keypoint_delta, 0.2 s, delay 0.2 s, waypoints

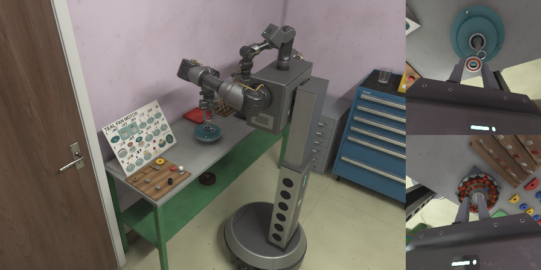R 286 937 1963, 0 100 -1, -18 1 98, 19. L 34 958 1655, 0 100 -1, 96 1 29, 39. Base. Camera 1121, 0 55 84, 100 0 0

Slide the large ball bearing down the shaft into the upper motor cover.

R499500498501500503501499503 L502499504495499498508500502 B500500500
